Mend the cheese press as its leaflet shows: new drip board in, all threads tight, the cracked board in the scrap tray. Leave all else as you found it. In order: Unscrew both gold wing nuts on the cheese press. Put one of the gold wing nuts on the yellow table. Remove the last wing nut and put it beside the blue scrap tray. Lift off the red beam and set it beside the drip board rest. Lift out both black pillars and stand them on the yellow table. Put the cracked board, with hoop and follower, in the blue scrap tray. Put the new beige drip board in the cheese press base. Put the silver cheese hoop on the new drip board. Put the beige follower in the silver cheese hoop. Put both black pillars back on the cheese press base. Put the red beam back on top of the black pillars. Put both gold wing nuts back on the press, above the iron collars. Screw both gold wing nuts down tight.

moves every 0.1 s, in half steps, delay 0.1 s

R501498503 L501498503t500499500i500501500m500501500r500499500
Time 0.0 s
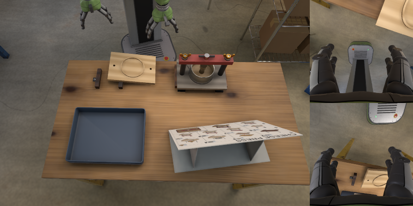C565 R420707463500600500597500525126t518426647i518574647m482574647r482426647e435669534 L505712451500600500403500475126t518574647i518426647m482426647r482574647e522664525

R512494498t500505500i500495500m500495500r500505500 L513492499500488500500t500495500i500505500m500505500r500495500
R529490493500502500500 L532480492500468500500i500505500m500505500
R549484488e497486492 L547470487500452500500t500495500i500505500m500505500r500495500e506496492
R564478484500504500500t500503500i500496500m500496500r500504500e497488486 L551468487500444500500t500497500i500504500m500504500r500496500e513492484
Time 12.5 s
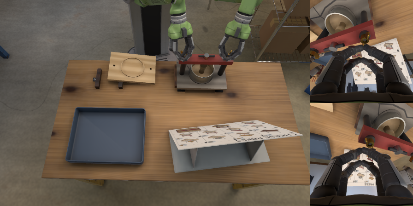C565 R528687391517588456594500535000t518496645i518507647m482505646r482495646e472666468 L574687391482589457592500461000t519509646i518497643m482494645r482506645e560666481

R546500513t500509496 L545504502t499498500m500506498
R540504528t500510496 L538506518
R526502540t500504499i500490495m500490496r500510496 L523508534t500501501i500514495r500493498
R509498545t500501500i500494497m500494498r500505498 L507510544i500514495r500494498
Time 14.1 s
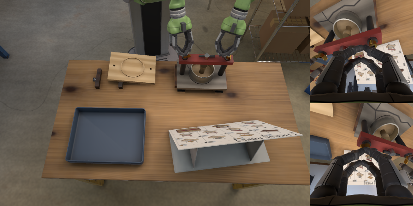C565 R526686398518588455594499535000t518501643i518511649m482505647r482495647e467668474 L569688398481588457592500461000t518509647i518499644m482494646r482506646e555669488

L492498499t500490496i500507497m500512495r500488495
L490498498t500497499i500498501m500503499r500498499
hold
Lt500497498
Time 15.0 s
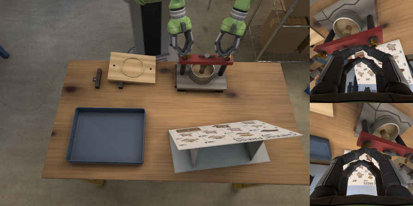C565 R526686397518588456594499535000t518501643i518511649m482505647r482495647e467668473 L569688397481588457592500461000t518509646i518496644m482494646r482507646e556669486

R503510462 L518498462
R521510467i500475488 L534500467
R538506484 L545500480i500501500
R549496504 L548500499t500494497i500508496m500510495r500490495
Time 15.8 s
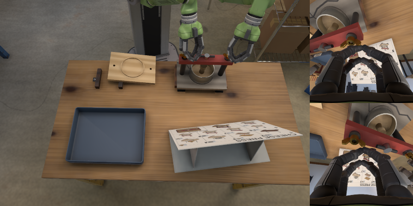C565 R537687395516588456594500535000t518499644i518508648m482505647r482495647e475666470 L582687392481588456592500461000t518508646i518496645m482494645r482506646e562666483

R482498536t500506497i500480489m500483491r500517491 L474502541
R467500527t500498501i500491496m500494497r500506497e473502521 L460502533e488510517
R455502513t500497501i500492496m500495497r500505497e482500512 L449502522m500515493r500485493e475510522
R449502498i500492496e471506511 L445500507i500512495e484504513
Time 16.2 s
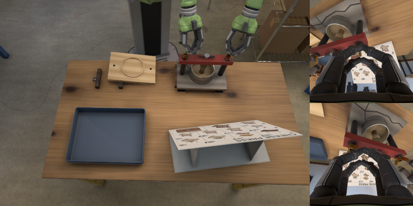C565 R534687402517588456593500536000t518498644i518508648m482506647r482494647e470667474 L578687400482588457592500461000t518508646i518497644m482495645r482506645e558669489

R449502482t501498500i500493496r500505497 L452500490t500494497i500506498m500509496r500491496e486504498
R457500468 L463498475t500499499i500500501m500503499r500497499e494498484
R474500460t500497501m500495498 L480498465t500498499i500500499
R492498457t500498501r500505498 L498498460t500498499i500500499m500502499r500497499
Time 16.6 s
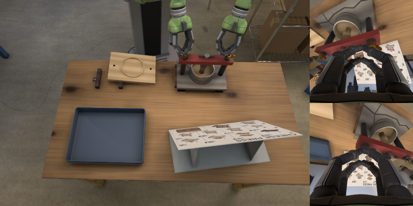C565 R525687398517588456593500535000t519496644i518508648m482506647r482494646e467668473 L569687398482588457592500461000t518509646i518496645m482494646r482506646e556669487

R512498462 L519498460i500501499m500503498r500497498
R530498471 L536498468t500495498i500506498m500508496r500492496
R542498488i500495498 L545500480t500497498m500508496
R549500504m500496498 L550500495t500494497i500511495m500511494r500489494
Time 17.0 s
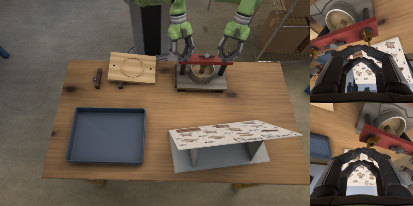C565 R528687390517588456594500535000t518494645i518506647m482506647r482494646e472665468 L573687390481588457592500461000t518506645i518495645m482494645r482506645e560666480

R549500519t500500499r500504498 L547500512t500501500i500501500m500502499r500498499
R542502533 L535500526
R525500543i500497498 L518498538t500497499i500505498m500506498r500494498
R506496546 L500498546t500492496i500513494m500513494r500487494
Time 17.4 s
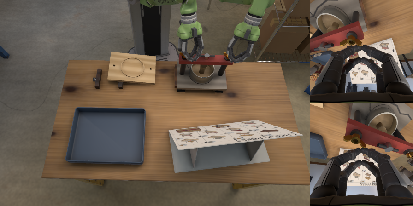C565 R537687394516588456594500535000t518493644i518506647m482506646r482494646e475665469 L582687392481588457592500461000t518508645i518493646m482493645r482507645e562666482

R485496544t500505499i500492496m500491496r500509496 L480498546t500491496i500515492m500515493r500485493
R470500535t500509497i500486493m500485493r500515493 L463500541t500491496i500513494
R457502519t500510497i500484492m500483492r500517492 L452502525
R450502500t501509497i500483492m500483492r500517492 L444502509t500490496m500515493r500485493
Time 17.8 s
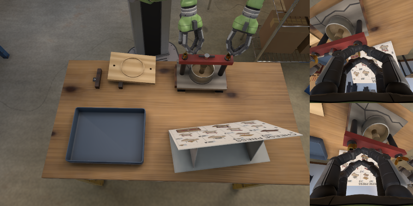C565 R534686402517588456593500536000t518495644i518505646m482506646r482494646e470667474 L578687401482588456592500461000t518508645i518497644m482495645r482505645e558669489

R449502482t501509497r500517492 L449500491t500495498i500506497m500508496r500492496
R454500469i500482491 L460498476t500499500i500500499m500502499r500498499
R469500461t500504499i500488494m500489495r500511495 L476498466i500501499m500503499
R486500461t500499500i500494498m500495498r500505498 L490498463t500499499i500501499m500502499
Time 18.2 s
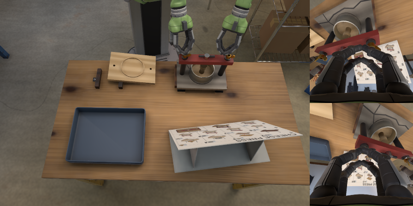C565 R525687398517588456594500535000t519496645i518506647m482505646r482495646e467668473 L569687398482588457592500461000t518508646i518495645m482494645r482506646e556669487

R497498471r500504498 L502498470m500503498
R503494484i500495498m500495498 L507496483t500495497i500508496m500509495r500491495
R502486496m500495498 L503488497t500492496i500514493m500514493r500486493
R498476504 L498476504t500493497i500512494m500513494r500487494
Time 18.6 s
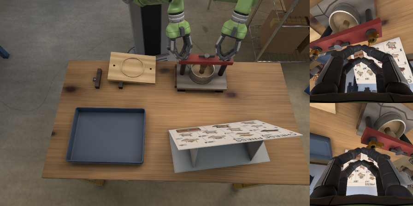C565 R524686392517588456594500535000t518493645i518506647m482506647r482494646e468667471 L569687392481588457592500461000t518507644i518495645m482494645r482506645e557667483

R498466506m500496498 L498466506t500501500i500502499m500502499r500498499
R497468503 L498466504i500500501m500501500r500499500
R499480502 L499480502t500501500i500500501
Rt500501499r500504498 Li500501500
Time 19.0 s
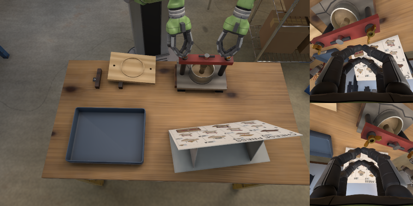C565 R524680393517588456593500535000t518493645i518506647m482506647r482494646e469664470 L569680393482588456592500461000t518508645i518494645m482493645r482507645e557665482

Lt500497499i500505497m500506497r500494497
Lt500492497i500511494m500512494r500488494
Li500512494m500513494r500487494
Rm500496498 Lt500499500i500501500m500502499r500498499
L498498504t500501500i500500501m500501500r500499500
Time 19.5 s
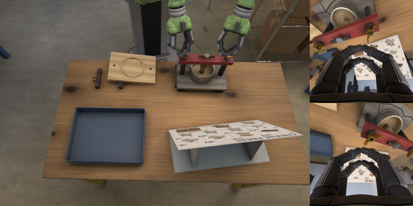C565 R524680393517588456594500535000t518493645i518506647m482506646r482494646e469664470 L569680393482588457592500461000t518507645i518496645m482494645r482506645e557665482

L500498504i500499500m500501500
L500498504i500501499r500499499
Lt500495498i500507496m500507496r500493496
Lt500491496i500513494m500513493r500487493
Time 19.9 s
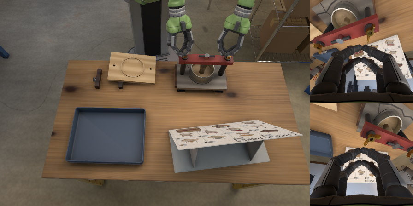C565 R524680393517588456594500535000t518493645i518506647m482506646r482494646e469664470 L570680393481588457592500461000t518508645i518495644m482494645r482506645e558665482

Lt500491496i500512494
R500500504505508498500t500501500i500498498m500498498r500502498 L501500503505502498500t500494497i500509495m500509495r500490495
R505500509513524495500t500495501i500504500m500505500r500495500 L506500507511502494500t500501499i500499499m500499499r500500499
R509500510518534493500t500489501i500511500m500512500r500488500 L509500508517502492500t500510501i500488502m500488502r500512502
R509500510520536493500t500488501i500513501m500514501r500486501 L511500509519504491500t500512502i500484503m500485503r500516503
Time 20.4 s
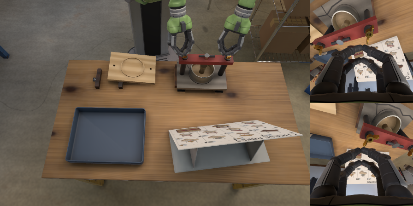C565 R525680394514590460597496524001t518490645i518507647m482508646r482492646e472663467 L571681394484591462592500460000t518509644i518495644m482493644r482507644e558663480

R507500509521536496500t500493501m500510501r500490501 L509500508522504490500i500487503r500513502
R507500509523536497500i500505500m500504500r500496500 L508498508522502490500t500504501m500494501r500506501
R505500509523536497500 L506498507521502492500i500498500m500499500r500501500
R506500507522536499500t500501500i500499499m500499500r500501500 L506500507521504492500t500499500r500499500
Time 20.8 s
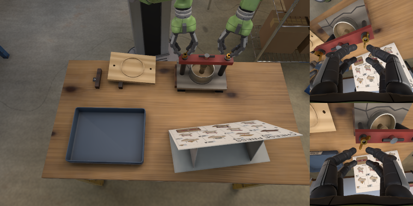C565 R527681396508596472599491496021t518481647i518519647m482519647r482481646e476658462 L573681396490597477591500458022t518519646i518481647m482480647r482520647e558656475

R506498507524534500500 L508500508522504490500i500501500m500501500
R508498508525534502500m500499500 L509500508522504490500i500501500r500498500
R507500509525534502500m500499500r500501500 L510500507519502491500t500499500m500502500
R509502510525532502500t500501500m500499500r500501500 L510500507517502492500i500501500
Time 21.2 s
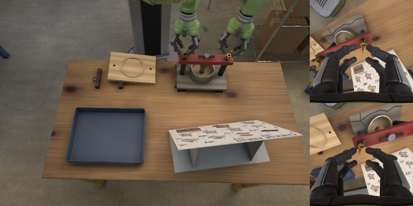C565 R529681398502599488595494469020t518482647i518518647m482519647r482481646e481650456 L576682397496600492590500455021t518518646i518482647m482481647r482519647e558648470

R505500509521524502500 L506500507514502493500
R500498504510512502500i500499500m500499500r500501500 Lt500499500i500501500m500501500r500499500
R498498504m500499500
L498496504
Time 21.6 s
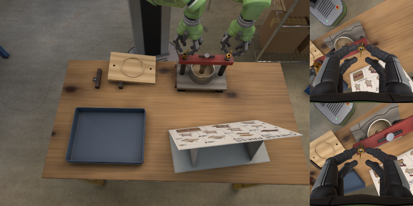C565 R530682399500600500589500455019t518483647i518517647m482518646r482482646e483646454 L577682398500600500589500455019t518517646i518483647m482482647r482518647e558645469

hold
hold
R497498501
hold
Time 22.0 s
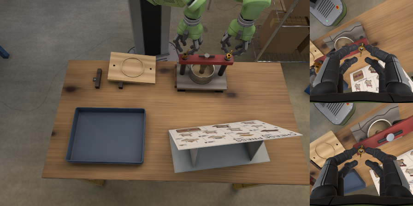C565 R530682399500600500589500455018t518483647i518517647m482517646r482483646e483647454 L577682398500600500589500455018t518517646i518483647m482483647r482517646e558645469

hold
R497518503500518500500 L496514500500514500500
R495534502500532500500e495524502 L496532500500524500500e500514500
R495542502500524500500e494522504 L496540498500518500500e498514506
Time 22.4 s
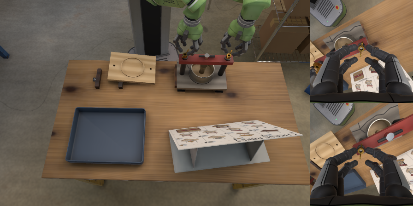C565 R530684399500600500585500447018t518483647i518517647m482517646r482483646e482649454 L577684398500600500586500449018t518517646i518483647m482483647r482517646e558646469

R497536501e493514506 L497534501e498516506
R499522502 L497520503e498514504
R499504502499500497500 L498506504498500499500e499506502
R498498504 L499500502e500502500
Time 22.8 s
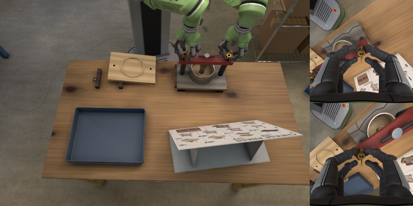C565 R530691399500600500581500442018t518483647i518517647m482517646r482483646e481651455 L577690398500600500583500445018t518517646i518483647m482483647r482517646e557648470

Le501502498
hold
hold
Rt500503500i500497500m500498500r500502500 Lt500498500i500503500m500503500r500497500
Rt500505500i500495500m500495500r500504500 Lt500496500i500505500m500505500r500495500
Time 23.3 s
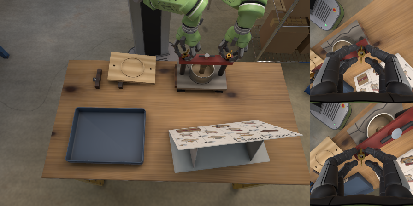C565 R530690399501600500581499441017t518483647i518517647m482517646r482483646e481652455 L577691398500600500583500445017t518517646i518483647m482483647r482517647e557649470

Rt500505500r500504500 Lt500496500i500505500m500505500
Rt500505500i500495500m500495500r500505500 Lt500496500i500506500m500505500r500495500
Rt500505500i500495500m500495500r500505500 Lt500496500i500506500m500505500r500495500
Rt500505500i500495500m500495500r500505500 Lt500496500i500506500m500505500r500495500
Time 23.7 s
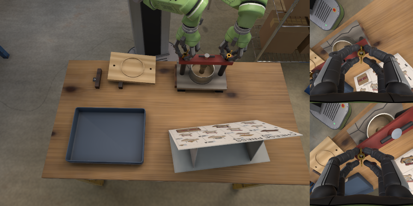C565 R530690399501600500581499441005t518490647i518511647m482511647r482488646e481652455 L577691398500600500583500445006t518511646i518490647m482489647r482511647e557649470

Rt500505500i500495500m500495500r500505500 Lt500496500i500506500m500505500r500495500
Rt500500499i500495500m500495500r500505500 Lt500496500i500501499m500505500r500499500
Ri500500499m500500499r500505500 Lt500499500i500503499m500502499r500498499
Rt500505498i500494497m500494497r500505498 Lt500495498i500511495m500509496r500490496
Rt500511496i500487494m500487494r500512494 Lt500490495i500518492m500516492r500483492
Rt500516493i500480490m500480490r500518489 Lt500487493i500522488m500520489r500479489
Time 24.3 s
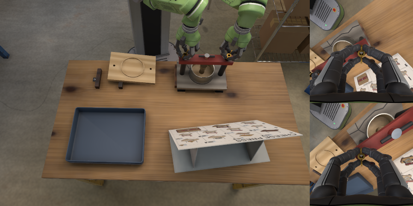C565 R530690399501600500581500441000t518492647i518508647m482508646r482492647e481652455 L577691398500600500583500445000t518508646i518492647m482493647r482508647e557649470

Ri500479490m500480490r500519490 Li500521489
Rr500518490
R497496501i500480490 L499494502
R497486501 L499484502
R497476501 L497476501
R499476502 L497474501
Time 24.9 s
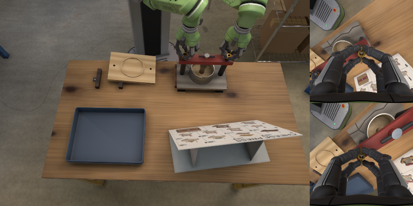C565 R530690399500600501581500442000t518493646i518507647m482508646r482493646e481651455 L577690398500600501583501445000t518507646i518493647m482493646r482508646e557648470

R498478504
hold
hold
hold
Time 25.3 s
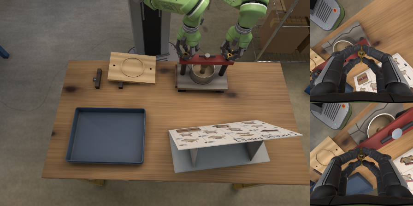C565 R530689399500600500581500442000t518493646i518507647m482508647r482493646e481651455 L577689397500600500583500445000t518508646i518493647m482493646r482508646e557648470

R497476503 L496486505
R497478503
hold
hold
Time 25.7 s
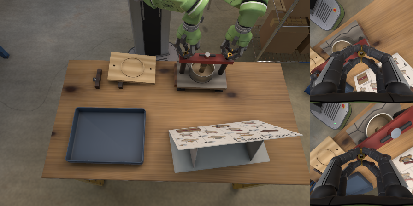C565 R530687399500600500581500442000t518493646i518507647m482508647r482493646e481650455 L577689398500600500583500445000t518508646i518493647m482493646r482508647e557648470

hold
hold
hold
hold
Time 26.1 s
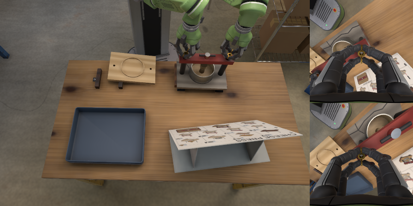C565 R530688399500600500581500442000t518493646i518507647m482508647r482493646e481650455 L577689397500600500583500445000t518508646i518493647m482493646r482508647e557647470

hold
hold
L496486505t500494497i500511495m500510495r500490495
L496484505t500499500i500501500m500501500r500499500
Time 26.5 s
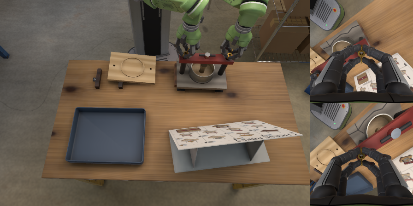C565 R530688399500600500581500442000t518493646i518507647m482508647r482493646e481650455 L577689397500600500583500445000t518508646i518493647m482493646r482508647e557647470

Lt500501500i500499500m500499500r500501500
Lt500501500i500498500m500499500r500501500
Lt500503500i500498500m500498500r500503500
L498500504t500508500i500491500m500491500r500508500
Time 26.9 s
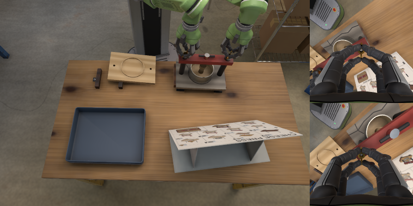C565 R529688399500600500581500442000t518493646i518507647m482508647r482493646e481650455 L577687397500600499583500445001t518509646i518492647m482492647r482509647e557646470

L498488504m500491500
L498476506r500506500
L498474506
L498478504
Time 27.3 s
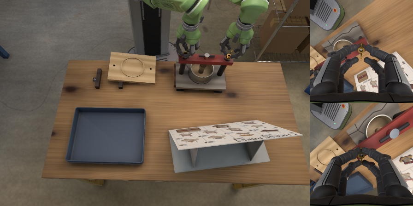C565 R530688399500600500581500442000t518493647i518507647m482508647r482493646e481650455 L577684398500600500583500445016t518516646i518484647m482484647r482516647e557644469

L497486503
Le502488496
hold
hold
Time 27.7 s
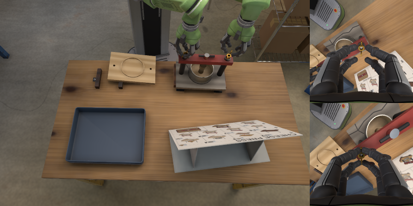C565 R530688399500600500581500442000t518493647i518507647m482508647r482493646e481650455 L577682397500600500583500445017t518516646i518483647m482483647r482517647e557642469

hold
L498496504
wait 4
L498496506
hold
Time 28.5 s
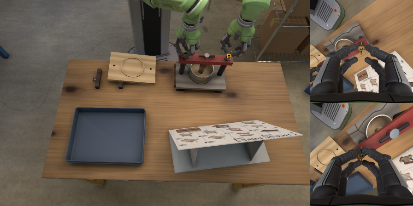C565 R530688399500600500581500442000t518493647i518507647m482508647r482493646e481650455 L577682398500600500583500445017t518516646i518483647m482483647r482517647e557642469

hold
L498496504
hold
L497496503497500501500t500498500i500504499m500503500r500497500
L487498505483494508500t500496500i500506499m500505500r500495500e499520523
L476500505468486514500m500505500r500495500
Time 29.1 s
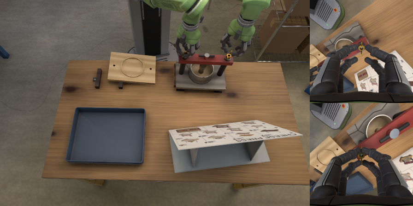C565 R530688399501600500581500442000t518493647i518507647m482507647r482493646e481650455 L576682397497600495584499446013t518515646i518486647m482485647r482515647e557643472

L473502508462484518500t500496500i500505500m500505500r500495500
L475502507461484520500t500496500i500504500m500505500r500495500
L475506507463484521500t500496500i500504500m500505500r500495500
L476510505465486520500t500496500i500505500m500505500r500495500
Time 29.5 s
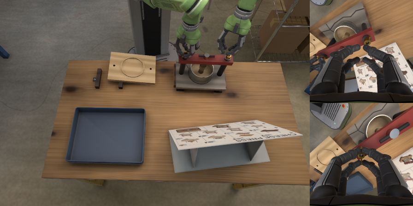C565 R530688399500600500581500442000t518493647i518507647m482508647r482493646e481650455 L571683397486593467590499457002t518510646i518491646m482491647r482509647e556658484

L482518505477492514500t500496500i500505500m500505500r500495500
L493524501t500496500
L498516488t500498499i500503498m500504498r500496498
L500504474t500496498i500507497m500507497r500493497
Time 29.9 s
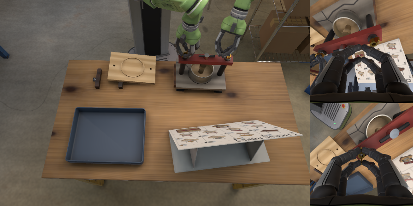C565 R530688399501600500581500442000t518493647i518507647m482508647r482493646e481650455 L569687396481588457592500460000t518507647i518494647m482493647r482507647e555664489

L509498469m500508497r500492497
L520498474t500496499r500493497
L533496479t500496498i500509496m500509496r500491496
L543498486t500498499i500507497m500507497r500493497
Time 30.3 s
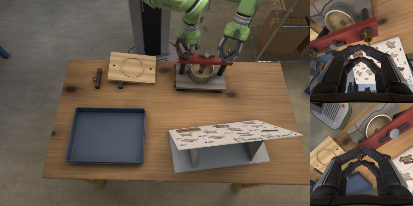C565 R530688399501600500581499442000t518493646i518507647m482508647r482493646e481650455 L572687390481588457592501460000t519505646i518494647m482494647r482506647e557663484

L546498498i500506497
L543498512t500498499i500506498m500506497r500494497
L530498526
L517496536t500496498i500509496m500509496r500491496
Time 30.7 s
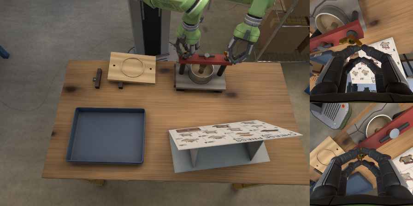C565 R530687399501600500581500442000t518493647i518507647m482508647r482493646e481650455 L581687390481588457592501460000t518506646i518493647m482494647r482506647e562661482

L501496542t500491496i500515493m500515493r500485493
L484496543t500489495i500518491m500518491r500481491
L468498539m500518491
L458498527t500489495r500482491
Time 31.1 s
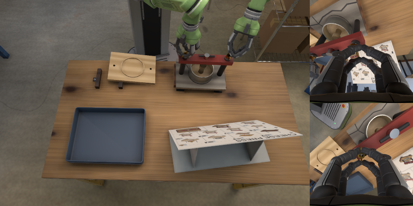C565 R530688399500600500581500442000t518493647i518507647m482508647r482493646e481650455 L580687399481588457592500461000t518506646i518495646m482495647r482505647e559663489

L451498514
L452498501t500492496i500512494m500513493r500487493
L459498489t500498499i500504498m500505498r500495498
L470498478t500499499r500496498
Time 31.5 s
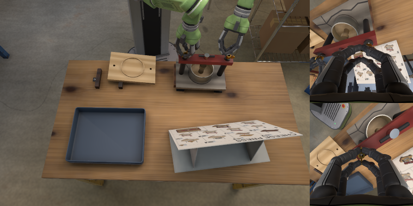C565 R529688399500600500581500442000t518493647i518507647m482508647r482493646e481650455 L570687399482588457592500460000t518506646i518495646m482494647r482506647e555665491

L487496468i500504498
L502496464i500504498m500505497
L519498467
L533496473
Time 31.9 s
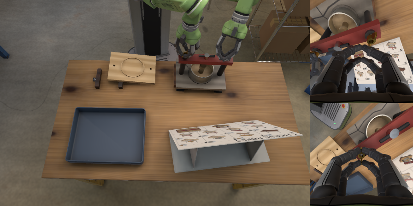C565 R530688399501600500581500442000t518493647i518507647m482508647r482493646e481650455 L571687391481589457592500460000t518507646i518494646m482494647r482506647e557663484

L541496485
L545496497t500498499m500505498
L540498513r500496498
L533498525m500504498
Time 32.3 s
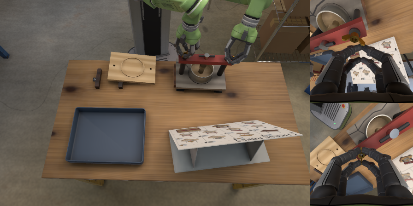C565 R530688399501600500581500442000t518493647i518507647m482507647r482493646e481650455 L580687389481588457592501460000t518507646i518494646m482494646r482506647e561661481

L518496534
L503496538
L494498534r500496498
L492498525
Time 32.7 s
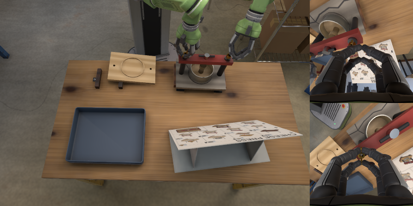C565 R530688399500600500581500442000t518493647i518507647m482508647r482493646e481650455 L582687396481588457592500460000t518507646i518495646m482493646r482506646e561662486

L493488510
L497476501
L500468500
L499464502
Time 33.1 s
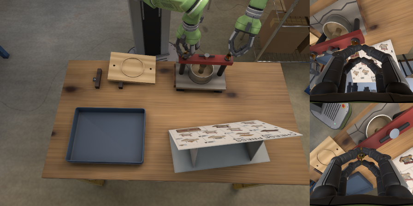C565 R530688399500600500581500442000t518493647i518507647m482507647r482493646e481650455 L582683396481588457592500460000t518507646i518495646m482493646r482506646e561661485

L497474503r500497498
hold
L498498504
Li500503498
